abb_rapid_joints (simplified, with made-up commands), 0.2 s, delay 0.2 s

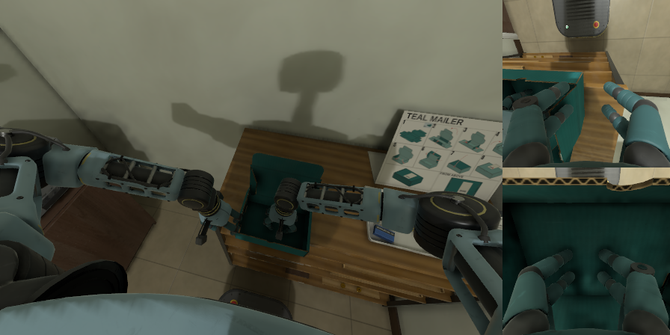R joints 68 16 -108 87 68 -66 -10, 394 -21 878, 0 0 -100, 2 100 0, 34, tips 19 -26 131, 19 25 131, -19 25 131, -19 -26 131. L joints 79 59 -112 133 60 -62 -11, 317 149 973, 7 -16 -99, 5 99 -15, 46, tips 19 31 131, 19 -31 131, -19 -27 130, -19 31 131. Torso joints 853. Base. Camera 121 19 1546, 59 14 -79, 23 -97 0
T_ROB_R: MoveAbsJ [67.7,16.1,-108.1,87.0,67.8,-65.9,-9.6], v10, fine, tool0;
T_ROB_R: g_MoveTo 34.3;
T_ROB_R: Set_thumb [18.6,-25.8,131.0];
T_ROB_R: Set_index [18.6,24.7,131.1];
T_ROB_R: Set_middle [-18.6,24.7,131.2];
T_ROB_R: Set_ring [-18.6,-25.5,131.2];
T_ROB_L: MoveAbsJ [78.8,59.0,-112.5,133.3,59.9,-62.1,-11.4], v10, fine, tool0;
T_ROB_L: g_MoveTo 45.9;
T_ROB_L: Set_thumb [18.9,31.2,131.2];
T_ROB_L: Set_index [18.6,-30.9,131.1];
T_ROB_L: Set_middle [-18.6,-27.3,129.9];
T_ROB_L: Set_ring [-18.6,31.3,130.8];
Set_torso [853.2];
Set_base [0.0,0.0,0.0];

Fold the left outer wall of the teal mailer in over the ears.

T_ROB_R: MoveAbsJ [66.9,15.4,-108.5,85.3,67.6,-65.1,-10.2], v40, fine, tool0;
T_ROB_R: g_MoveTo 40.3;
T_ROB_R: Set_thumb [17.8,-24.5,130.8];
T_ROB_R: Set_index [18.6,31.7,132.8];
T_ROB_R: Set_middle [-18.6,32.8,132.3];
T_ROB_R: Set_ring [-18.6,-27.2,131.9];
T_ROB_L: MoveAbsJ [77.6,45.7,-107.7,114.7,85.1,-66.8,-23.0], v400, fine, tool0;
T_ROB_L: g_MoveTo 46.0;
T_ROB_L: Set_middle [-18.6,-35.5,131.3];
Set_torso [852.1];
Set_base [0.0,-0.2,0.0];
